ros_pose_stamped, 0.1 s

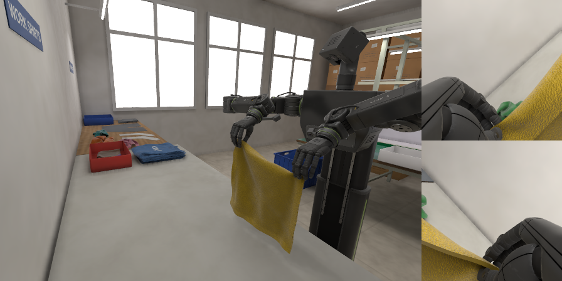R 478 -145 317, 27 3 -96, 96 8 28, 1, tips 15 35 103, 18 49 105, 4 48 104, -10 44 102, -23 46 92. L 477 98 288, 27 -2 -96, -96 9 -28, 1, tips 12 -37 101, 17 -51 105, 3 -52 105, -11 -46 102, -23 -47 92. Base. Camera 998 387 514, -57 -79 -24, -82 58 3
right_pose: {position: {x: 0.4778, y: -0.1450, z: 0.3172}, orientation: {x: 0.669, y: 0.730, z: 0.103, w: 0.094}}
right_gripper: {position: 0.0009}
right_thumb: {thumb_x: 0.0146, thumb_y: 0.0353, thumb_z: 0.1031}
right_index: {index_x: 0.0182, index_y: 0.0494, index_z: 0.1053}
right_middle: {middle_x: 0.0040, middle_y: 0.0481, middle_z: 0.1045}
right_ring: {ring_x: -0.0104, ring_y: 0.0438, ring_z: 0.1024}
right_little: {little_x: -0.0228, little_y: 0.0457, little_z: 0.0918}
left_pose: {position: {x: 0.4773, y: 0.0983, z: 0.2880}, orientation: {x: -0.668, y: 0.731, z: -0.101, w: 0.096}}
left_gripper: {position: 0.0014}
left_thumb: {thumb_x: 0.0117, thumb_y: -0.0373, thumb_z: 0.1015}
left_index: {index_x: 0.0170, index_y: -0.0506, index_z: 0.1049}
left_middle: {middle_x: 0.0034, middle_y: -0.0520, middle_z: 0.1053}
left_ring: {ring_x: -0.0105, ring_y: -0.0457, ring_z: 0.1020}
left_little: {little_x: -0.0233, little_y: -0.0470, little_z: 0.0917}
base: {forward: 0.0000, left: 0.0000, turn_left: 0.000}

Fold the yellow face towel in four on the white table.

right_pose: {position: {x: 0.4780, y: -0.1458, z: 0.3171}, orientation: {x: 0.669, y: 0.730, z: 0.104, w: 0.093}}
right_gripper: {position: 0.0000}
right_thumb: {thumb_x: 0.0153, thumb_y: 0.0503, thumb_z: 0.0966}
right_index: {index_x: 0.0172, index_y: 0.0383, index_z: 0.1011}
right_middle: {middle_x: 0.0041, middle_y: 0.0446, middle_z: 0.1031}
right_ring: {ring_x: -0.0104, ring_y: 0.0437, ring_z: 0.1024}
right_little: {little_x: -0.0228, little_y: 0.0463, little_z: 0.0918}
left_pose: {position: {x: 0.4775, y: 0.0976, z: 0.2880}, orientation: {x: -0.668, y: 0.731, z: -0.101, w: 0.096}}
left_gripper: {position: 0.0000}
left_thumb: {thumb_x: 0.0146, thumb_y: -0.0484, thumb_z: 0.0966}
left_index: {index_x: 0.0171, index_y: -0.0405, index_z: 0.1011}
left_middle: {middle_x: 0.0038, middle_y: -0.0467, middle_z: 0.1032}
left_ring: {ring_x: -0.0105, ring_y: -0.0462, ring_z: 0.1020}
left_little: {little_x: -0.0233, little_y: -0.0475, little_z: 0.0917}
base: {forward: -0.0117, left: -0.0570, turn_left: -0.023}
